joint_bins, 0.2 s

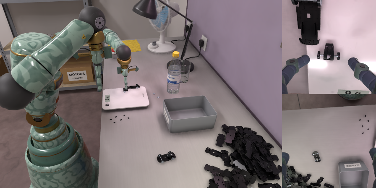R joints 162 66 -116 103 121 -115 -51, 324 -287 297, 0 0 -100, 0 100 0, 83, tips 0 -50 96, 0 49 97. L joints 102 33 -95 105 -89 86 -18, 409 62 55, 0 -1 -100, 0 -100 1, 41, tips 0 26 96, 0 -26 97. Torso joints 227. Camera 381 -849 619, 9 82 -56, 99 -12 -2

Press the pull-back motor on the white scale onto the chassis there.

128 128 128 128 128 128 128 255 128 128 128 128 128 128 125 128 125 134 121 125 135 127 128 128 128 128 128 128 128
